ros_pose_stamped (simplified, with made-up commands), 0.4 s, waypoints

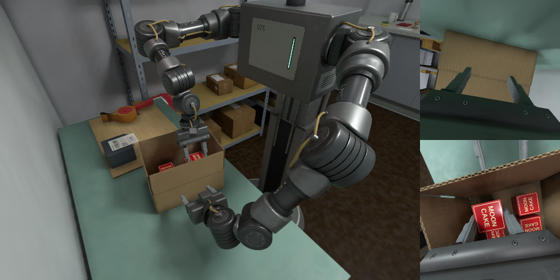R 477 -1 134, 6 30 -95, 98 -21 0, 55. L 555 104 98, -18 -89 -41, 98 -20 1, 80. Base. Camera 797 508 695, -47 -63 -62, -79 61 -2
right_pose: {position: {x: 0.4775, y: -0.0012, z: 0.1339}, orientation: {x: -0.770, y: -0.620, z: -0.120, w: 0.098}}
right_gripper: {position: 0.0553}
left_pose: {position: {x: 0.5548, y: 0.1041, z: 0.0981}, orientation: {x: 0.653, y: 0.528, z: -0.419, w: 0.345}}
left_gripper: {position: 0.0803}
base: {forward: 0.0000, left: 0.0000, turn_left: 0.000}

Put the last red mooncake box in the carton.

right_pose: {position: {x: 0.4762, y: -0.0028, z: 0.0639}, orientation: {x: -0.769, y: -0.620, z: -0.119, w: 0.098}}
right_gripper: {position: 0.0713}
left_pose: {position: {x: 0.5547, y: 0.1045, z: 0.0977}, orientation: {x: 0.653, y: 0.528, z: -0.419, w: 0.346}}
base: {forward: 0.0000, left: 0.0000, turn_left: -0.001}
